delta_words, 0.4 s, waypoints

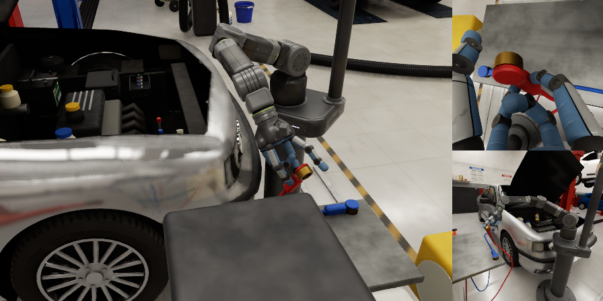R 153 585 794, 40 78 -49, -75 58 31, 50, tips 0 -86 147, 12 4 149, 0 -21 94, -20 -5 153. Camera 1537, -1 54 84, 100 1 0

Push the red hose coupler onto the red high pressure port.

R left 72 up 19 away 40 tipaway 1 cw 19 tipright 4 close 1t500500500i494497497m500500500r509502496
